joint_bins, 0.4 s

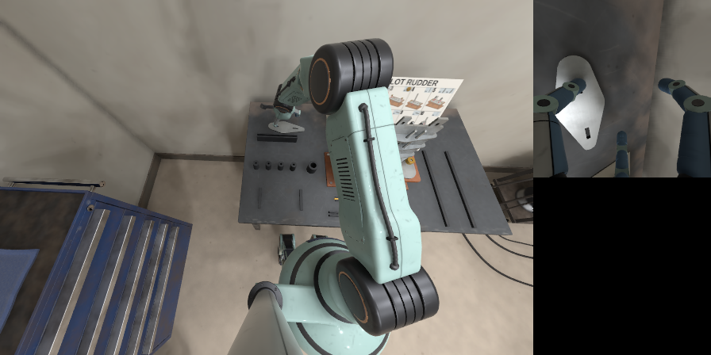R joints -17 51 86 -62 14 108, 644 163 807, 50 -4 -87, 72 -54 44, 114, tips 0 -65 147, 56 32 147, -57 32 146. Torso joints 276. Base. Camera 29 213 1500, 37 2 -93, 5 -100 0

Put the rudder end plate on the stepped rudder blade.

125 132 116 166 138 64 205 128 128 128 128 128 128 128 128 128 128 128 128 128
